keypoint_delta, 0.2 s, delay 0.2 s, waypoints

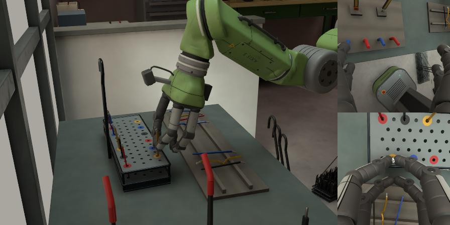R -12 329 661, -32 94 -10, -35 -2 94, 0, tips 18 -8 147, 18 7 147, -18 6 146, -18 -6 146. L 293 254 365, -49 81 33, -7 -41 91, 126, tips 18 74 147, 18 -74 147, -18 -74 147, -18 74 147. Base. Camera 394, -1 37 93, 100 3 0

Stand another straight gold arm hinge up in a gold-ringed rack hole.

R482499493524507509524507509t500499500i500501500m500501500r500499500 L501500500499500500499500500 B500500500
